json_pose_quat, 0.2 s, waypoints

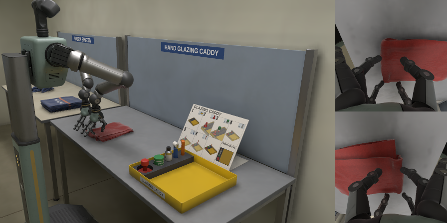R 322 -63 62, 7 10 -99, -100 2 -7, 42, tips 0 -30 145, 23 102 130, 0 29 147, -23 103 129. L 317 53 61, 6 -11 -99, 100 -1 6, 43, tips 0 31 145, 23 -102 129, 0 -30 146, -23 -102 130. Base. Camera -455 -1751 772, 61 74 -30, 77 -63 1
{"right": {"position": [0.322, -0.063, 0.062], "rotation": [0.060, -0.701, 0.710, 0.013], "gripper": 0.042, "thumb": [0.000, -0.030, 0.145], "index": [0.023, 0.102, 0.130], "middle": [0.000, 0.029, 0.147], "ring": [-0.023, 0.103, 0.129]}, "left": {"position": [0.317, 0.053, 0.061], "rotation": [0.059, 0.709, 0.702, -0.020], "gripper": 0.043, "thumb": [0.000, 0.031, 0.145], "index": [0.023, -0.102, 0.129], "middle": [0.000, -0.030, 0.146], "ring": [-0.023, -0.102, 0.130]}, "base": [0.000, 0.000, 0.000]}

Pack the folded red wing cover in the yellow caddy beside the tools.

{"right": {"position": [0.322, -0.063, 0.087], "rotation": [0.070, -0.702, 0.709, 0.006], "gripper": 0.048, "thumb": [0.000, -0.033, 0.145], "index": [0.023, 0.103, 0.129], "middle": [0.000, 0.032, 0.147]}, "left": {"position": [0.316, 0.053, 0.087], "rotation": [0.066, 0.707, 0.704, -0.009], "gripper": 0.048, "thumb": [0.000, 0.034, 0.145], "middle": [0.000, -0.032, 0.146], "ring": [-0.023, -0.103, 0.129]}}
